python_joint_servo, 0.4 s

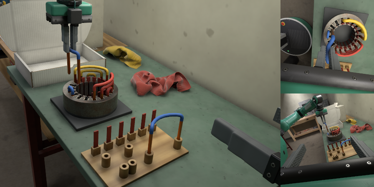R joints 26 34 15 121 -63 82 -23, 466 -245 317, 16 99 -7, 98 -16 -12, 110. L joints 104 62 -89 112 -77 101 137, 507 323 219, -3 -1 -100, 100 -8 -3, 9. Torso joints 569. Camera 170 -353 496, 59 64 -48, 76 -64 9
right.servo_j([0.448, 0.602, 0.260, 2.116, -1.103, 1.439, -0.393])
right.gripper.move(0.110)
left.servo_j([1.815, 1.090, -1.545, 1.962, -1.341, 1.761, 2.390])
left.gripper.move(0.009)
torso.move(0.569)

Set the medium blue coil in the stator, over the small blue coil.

left.servo_j([1.748, 1.114, -1.569, 1.989, -1.402, 1.696, 2.406])
left.gripper.move(0.000)
